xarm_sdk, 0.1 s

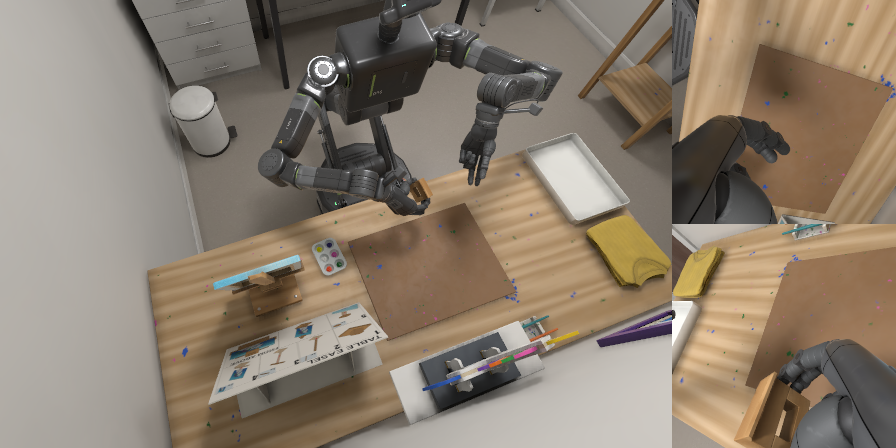R 496 -68 182, -40 80 -45, 88 19 -44, 53, tips 15 9 125, 24 77 126, 6 77 125, -10 43 56, -22 42 51. L 568 43 307, 78 -49 -38, 30 -24 92, 77, tips 15 -1 124, 24 -93 126, 6 -93 125, -10 -40 66, -21 -40 59. Base. Camera 941 -494 1145, -41 14 -90, 34 94 -1
right.set_servo_cartesian([496.2, -67.9, 181.6, -135.8, -50.9, 65.4])
right.set_gripper_position(473)
right.move_thumb(14.9, 8.8, 124.6)
right.move_index(24.3, 77.0, 125.6)
right.move_middle(6.1, 77.5, 125.2)
right.move_ring(-10.1, 43.2, 55.6)
right.move_little(-22.0, 41.5, 50.7)
left.set_servo_cartesian([567.5, 43.4, 306.9, 112.6, -2.5, 56.8])
left.set_gripper_position(685)
left.move_thumb(14.7, -0.5, 124.2)
left.move_index(24.1, -92.6, 125.5)
left.move_middle(6.5, -93.1, 125.0)
left.move_ring(-9.7, -39.9, 66.2)
left.move_little(-20.8, -39.5, 59.2)
base.move(0.0, 0.0, 0.0)

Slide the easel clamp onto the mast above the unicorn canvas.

right.set_servo_cartesian([496.9, -67.4, 197.1, -120.1, -54.3, 51.4])
right.set_gripper_position(343)
right.move_thumb(19.0, 52.7, 113.7)
right.move_index(21.8, 52.7, 119.6)
right.move_middle(5.4, 56.1, 118.7)
right.move_ring(-10.2, 43.4, 55.4)
right.move_little(-21.7, 41.5, 50.6)
left.set_servo_cartesian([534.6, 52.7, 290.7, 113.3, 6.8, 60.4])
left.move_thumb(14.8, -0.3, 124.2)
left.move_index(24.0, -92.5, 125.5)
left.move_middle(6.4, -92.8, 125.0)
left.move_ring(-9.7, -40.0, 66.4)
left.move_little(-21.2, -39.5, 59.8)
